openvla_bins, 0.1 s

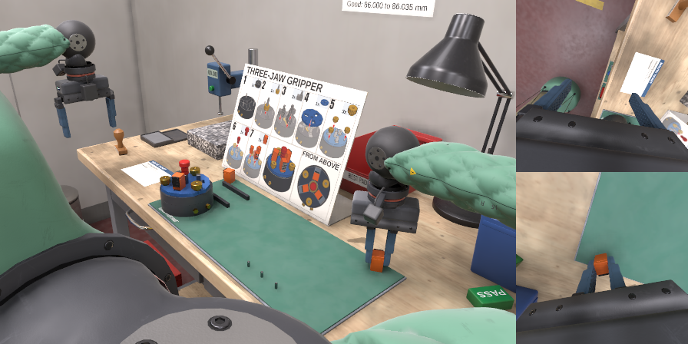R 223 157 797, 0 91 41, -96 -12 26, 21. L -417 -112 1064, 1 91 42, 74 -28 61, 105. Camera 508, 0 -91 -41

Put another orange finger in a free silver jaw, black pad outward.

128 120 124 128 128 128 0 128 128 128 128 128 128 243
